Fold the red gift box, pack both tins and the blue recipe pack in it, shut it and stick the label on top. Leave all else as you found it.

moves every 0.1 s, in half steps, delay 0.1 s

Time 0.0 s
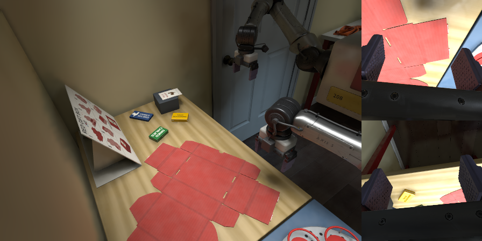C538 R563621487500600500552500414094e606556554 L561638372500600500552500414094e623603320

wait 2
R497502501498502499500
R495506501496504500500e496518510
R491508504494506499500e493532519
R488512504492508498500e491542523
R484518504488510497500e487552525
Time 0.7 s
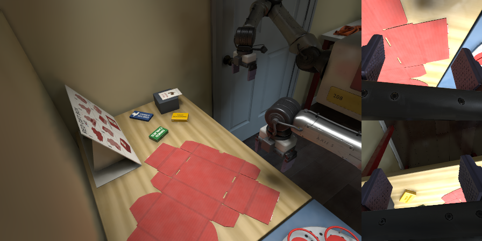C538 R561623488501600495547495412094e604562558 L561638372500600500552500414094e623603320

R481524500486510496500e482564526
R479528496485512493500e475574525
R477532491485512493500e470582519
R474536482485510493500e461588514
R473540472485508491500e451592503
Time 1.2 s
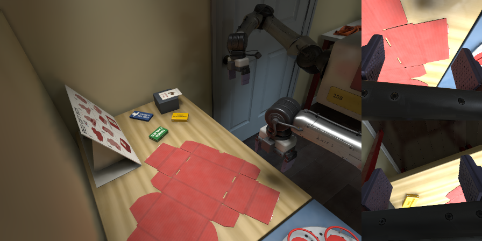C538 R555630486505598482538481410094e597582563 L561638372500600500552500414094e623603320

R472544462486506489500e445594494
R472544450488504488500e434594481
R472542438492500490500e427586467
R474538428494498491500e423580453
R477534418498496492500
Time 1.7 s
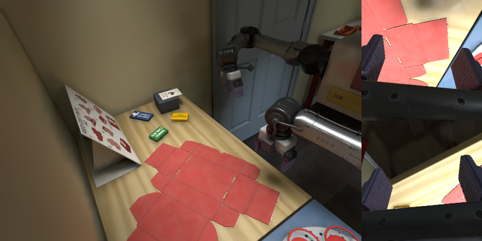C538 R547642470515595472534468411094e579605557 L561638372500600500552500414094e623603320

R481526411501494494500e417562428
R485520406504492498500e420528421
R485512406508490502500e423510415
R489508407511490505500e428506411
R494502410512490507500e436498409
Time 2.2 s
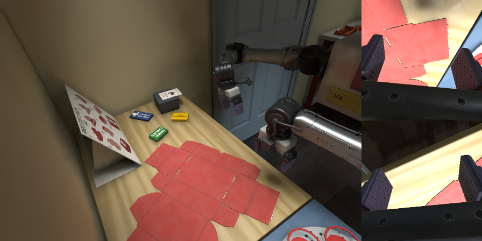C538 R544646448518596478540473412094e558615535 L561638372500600500552500414094e623602320

R495498415513490510500e443486409
R497496423514490511500e451480411
R498490433514492511500e460474419
R499488441513494513500e469468427 Le499500502
R498490450512494514500e475468433
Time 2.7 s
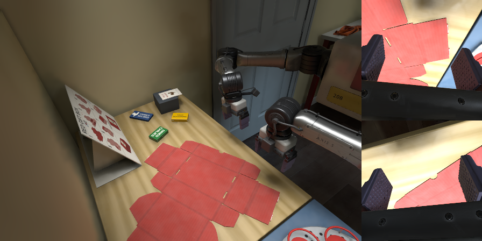C538 R543645428510599492549488413094e546609512 L561638372500600500552500414094e623603320

R500490458511496513500e482474445
R501490468508498510500e488476458
R500492477506498509500e492478467
R499496486e496486476
R500498493502500504500
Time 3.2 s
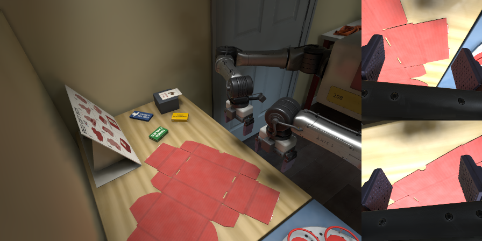C538 R543642420501600500551499414094e543603501 L561638372500600500552500414094e623603320

hold
hold
hold
B500499500
B500491500
B500477500
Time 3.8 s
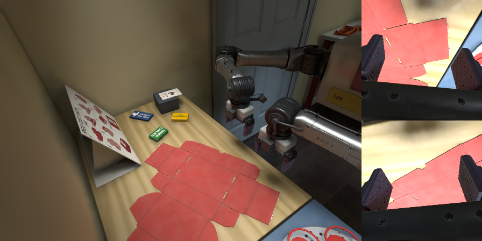C538 R543642420500600500551500414094e542603502 L561638372500600500552500414094e622603321

B500462500
R494498510 B499450500
B499444500
B500445500
B500452500
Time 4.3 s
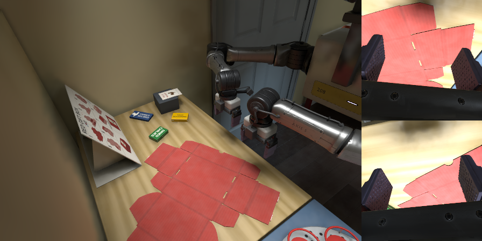C538 R531642440500600500551501414094e530603524 L549638393500600500552500414094e610603343

B500463500
B500479500
hold
hold
hold
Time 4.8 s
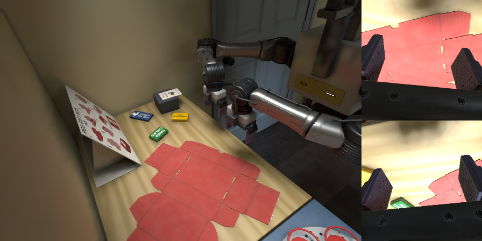C538 R524642451500600500551500414094e524603533 L542638404500600500552500414094e604603352

hold
hold
hold
hold
hold
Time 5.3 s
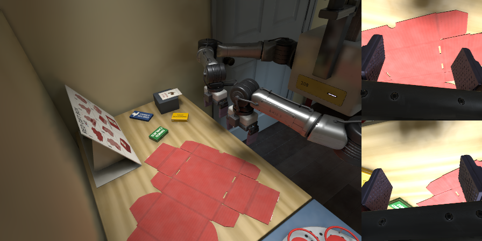C538 R524642451500600500551500414094e524603532 L542638403500600500552500414094e604603352

R500492500e500492500 L500492500e500492500
R500476500e500476500 L500476500e500476500
R500460500e500462500 L500458500e500462500
R498448499e500454500 L498448499e500452500
R500448500e500452500 L500448500e499452502
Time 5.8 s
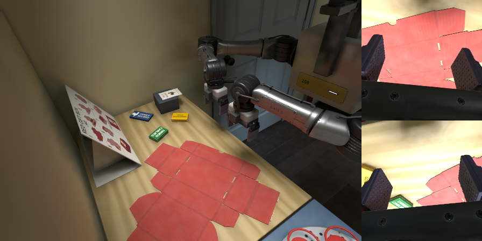C538 R524636451500600500551500414094e524596532 L542632403500600500552500414094e604596352

R500454500e500456500 L500456500e500456500
R500460500e500460500 L500460500e500458500
R500464500e500462500 L500464500e500462500
R500478500e500470500 L500476500e501470498
hold
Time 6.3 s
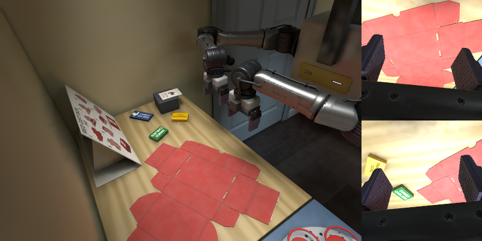C538 R524624451500600500551500414094e524585532 L542620403500600500552500414094e604585352

hold
hold
hold
hold
R476522471500490500460 L486526466500490500460
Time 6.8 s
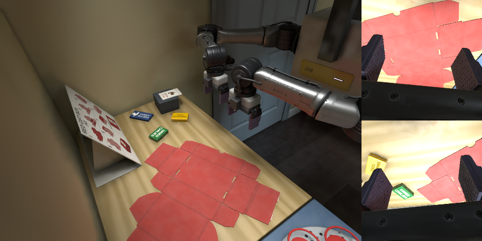C538 R524624451500600500551500414094e524585532 L542620403500600500552500414094e604585352

R450546444500482500460 L473554432500482500460
R439560428500478500460 L467568412500478500460
R439560428500478500500 L468566415500478500500
R439560430499476502460 L468566417499478502460
R439558430499476502460e499522425 L469566416499478502460
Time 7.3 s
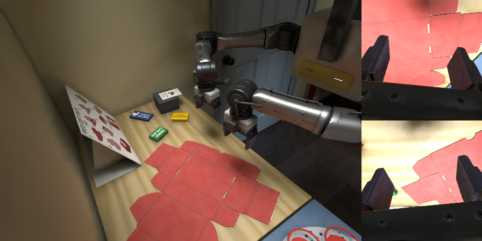C538 R511637436500600501565500424079e522592515 L535635385501600500565500424072e608594348

R439558430499478502460e503522418 L469566416500478500460e503528499
R438558429499478502460e509526412 L467566416500478500460e496524507
R438564432500478500460e515532406 L466568421499478502460
R443572437500480500460e521534405 L468576426499480502460
R453582450499484502462 L472586443499486502500
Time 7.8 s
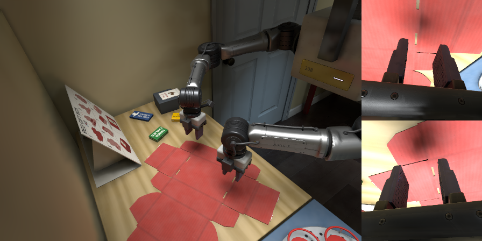C538 R495653418501600501579500438034e525599491 L527653363500600501579500439027e607602350

R464586464499490502500 L475590461499492502500
R478566482 L484566481
R493536493 L493534496
R498518499 L499516502
R503514502 L501514503
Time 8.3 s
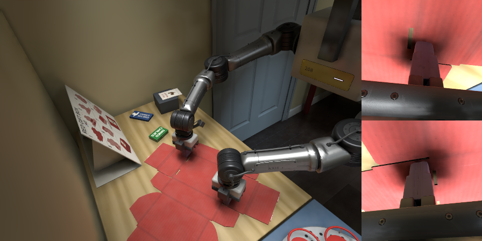C538 R489669411500600501582500443000e529607480 L523669356500600500582500443000e603609356

R503510502 L503510502
hold
hold
R529510518500508500500 L514510508500506500500
R556510534500516500500 L525510517500514500500
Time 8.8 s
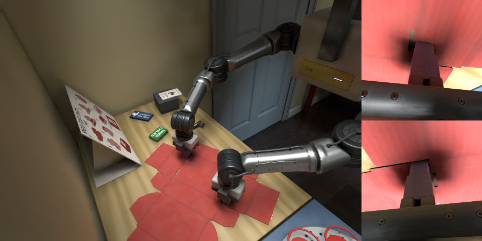C538 R489669412500600500582500443000e528607484 L523669356499600500582501443000e604610355

R573510545501518498500 L533510523499520497500
R578510545501518498500e484498568 L534510525499520497500
R575510541501520498500e489496564 L532510524500520500500
R575510541501520498500e492498556 L534510525500520500500
R575510541501520498500 L535510526501520498500
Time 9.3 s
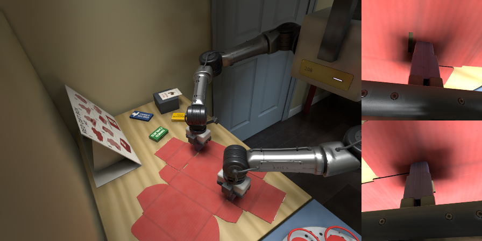C538 R507669422499600500570500429000e524607501 L529669361499600499570500429000e610610349

R577510542501520498500 L533510527501520498500e515498483
R577510540501520498500 L532510529501520498500
R577510540501520498500 L532510529501522498500
R578510538499520497500 L532510529501522498500
R574510536501518498500 L532510529500518500500
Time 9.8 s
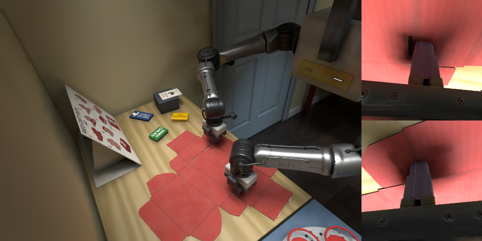C538 R525669431499600499556500417000e524608512 L536669367500600500556500417000e614610345

R551510524502512497500 L521510522500512500500
R525510513 L513510513
hold
hold
R536512510500510500500 L511510509501510498500
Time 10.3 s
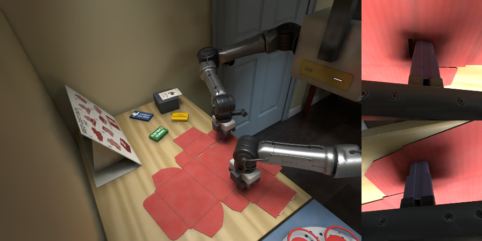C538 R531669434500600500551500414000e524609514 L538669369499600500551500414000e615610344

R563512515500520500500 L517510515501520498500
R578514517501524498500e503510499 L520512517500524500500
R571510515501524498500 L518508513500524500500
R528488503499514502500 L506486501499514502500
R477464491498504503500 L494462487499502506500
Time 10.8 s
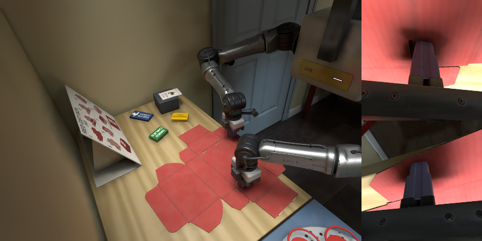C538 R544669436499600500536500407000e524610515 L541669371500600500536500407000e616609343

R426460476495496509500 L473458467496496510500
R399476469494494510500 L460474454495494511500e496480500
R397490470494494510500 L462492455495494511500
R399494469493494512500 L465494458494492513500
R396492467493492512500e498490480 L462494455496492514500
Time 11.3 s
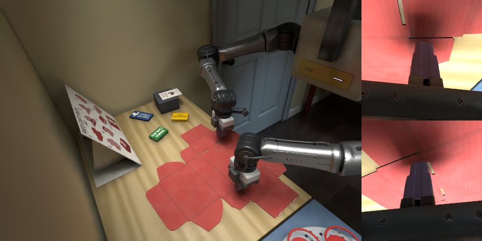C538 R520663429491599494540498408000e523605513 L532663360490599496541500409000e615605342

R394490466493492512500e498490476 L460492454496494514500
R393490468493494512500e499490471 L463492454494494513500
R398494468492494514500e501496468 L464492455494492513500
R398492468492494514500e501494461 L464492455494492513500
R396492467493492512500 L462492455494494513500
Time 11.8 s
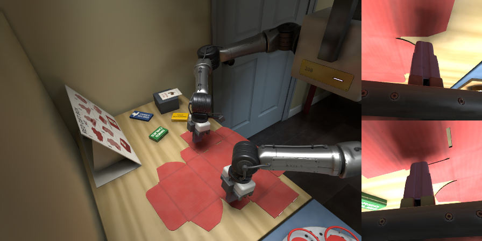C538 R493660420481597487546497411000e523603504 L522660348478597490547502412000e613605345

R394490466493492512500 L462492455494494513500
R397494465493494512500 L462494455497492512500
R406504466494496510500 L459506456496494510500
R416516465495496509500 L455518459498496508500
R443518475 L466518472497498505500
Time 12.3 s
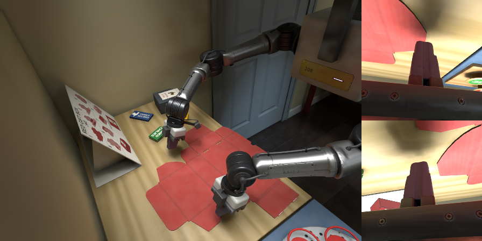C538 R469660412474595481551496414000e527605486 L512660337471595486551503414000e605606353

R475510487498498503500
R497504498
hold
R500502500
R493506489497498505500 L501504494497496505500
